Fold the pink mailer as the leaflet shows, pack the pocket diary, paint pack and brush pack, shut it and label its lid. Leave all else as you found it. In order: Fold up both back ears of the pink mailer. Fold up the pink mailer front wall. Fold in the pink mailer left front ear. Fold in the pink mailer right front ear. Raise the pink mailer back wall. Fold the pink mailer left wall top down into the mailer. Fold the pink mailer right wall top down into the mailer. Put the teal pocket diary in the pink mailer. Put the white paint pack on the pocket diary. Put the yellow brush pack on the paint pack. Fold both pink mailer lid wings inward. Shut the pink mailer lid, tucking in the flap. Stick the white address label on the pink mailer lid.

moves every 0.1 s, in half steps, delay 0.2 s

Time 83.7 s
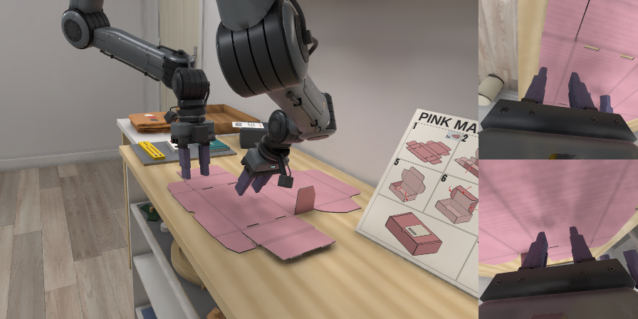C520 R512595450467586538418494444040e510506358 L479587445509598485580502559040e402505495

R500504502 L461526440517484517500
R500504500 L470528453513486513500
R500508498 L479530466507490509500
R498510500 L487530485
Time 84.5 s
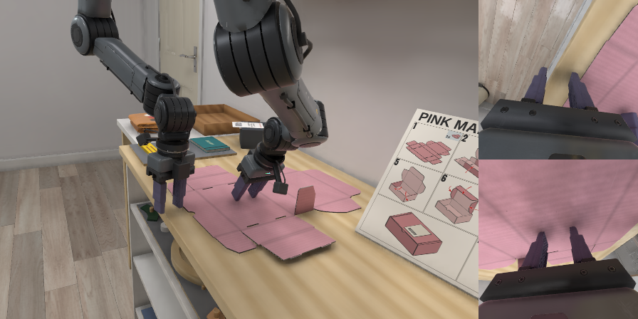C520 R510599452467586539418494444040e509507361 L467599428494600500569505573040e410509485

R481528482 L500508502
R481528482 L502506502
L504504504
R481528482 L507504507
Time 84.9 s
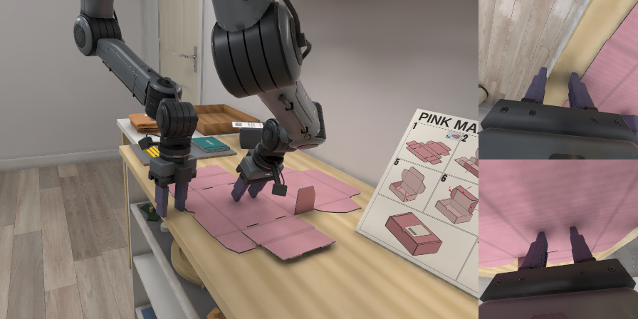C520 R510599452469586541417497444041e508507359 L468601429494600500569505573039e412509485

L511504509
L517504511
L517504511
L515504509500498500500
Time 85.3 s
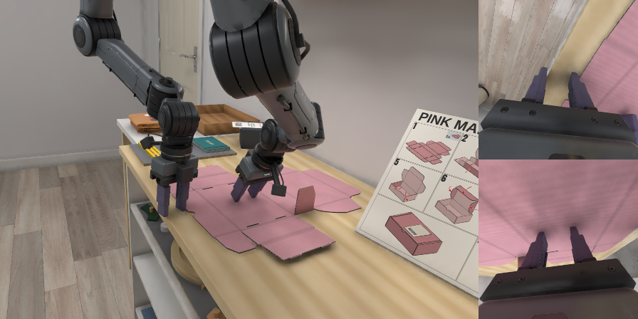C520 R510599452470586542417498444041e507507358 L469601429493600500569505572038e412510484

hold
hold
L515504511500498496500
L517504511499498494500
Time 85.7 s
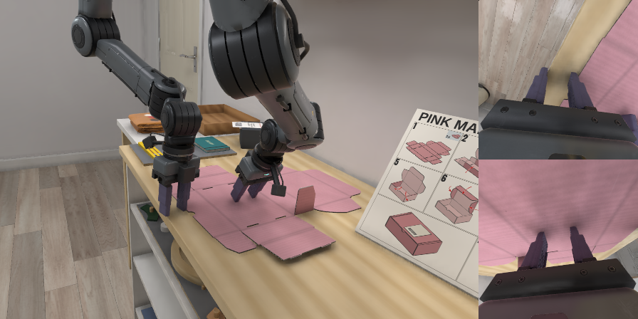C520 R510599452470586542417499444041e507507358 L470601430492600499569506572038e412510483

L517502511495498490500
L517500511491496487500
L517498511489496483500
L517496511488496481500
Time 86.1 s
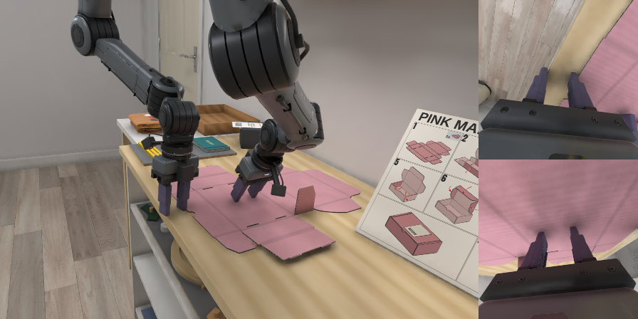C520 R510599452470586542417499444042e507507358 L470601430496600495569506572038e411509485

L517496511486496477500
L519496512486496473500
L519496512486496473500
L519496512484496473500
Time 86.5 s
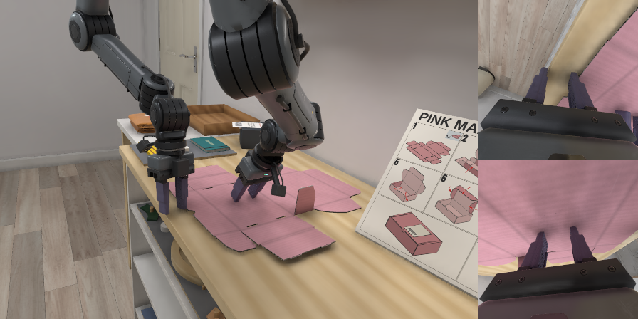C520 R510599452470586542417499444042e507507358 L470601430508598484569506572038e406507492

L519494510486496473500
L519494512488498473500
L517494513494510481500
L515494517501522488500
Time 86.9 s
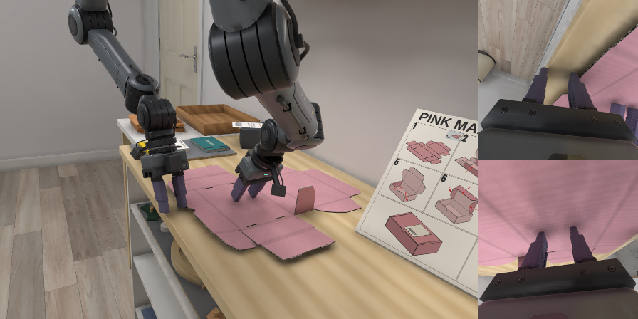C520 R510599452470586542417499444042e507507358 L470600430525593472570502572038e402503500

L514496519505528492500
L516496519507530493500
L517490515511526487500
L519482510518516479500
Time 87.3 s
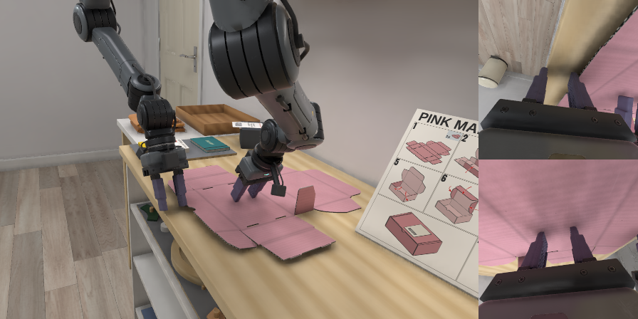C520 R510599452470586542417499444041e507507358 L470600431524591466583499556038e403502505

L525476510522506476500
L531474515524496478500
L531478519517482487500
L526486524506472497500
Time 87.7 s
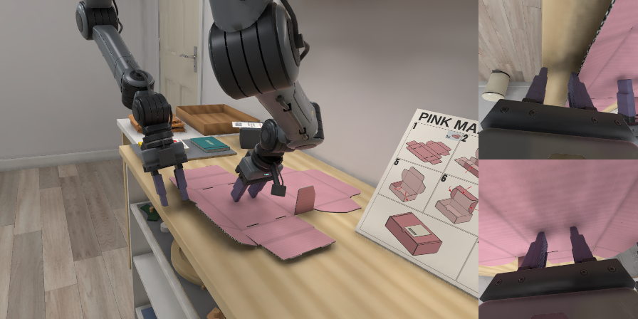C520 R510599452470586542417499444041e507507358 L471596433532591475587483546038e404501507

L525486534498478504500
L526484550493490509500
L531486561493498513500
L527490555493502515500
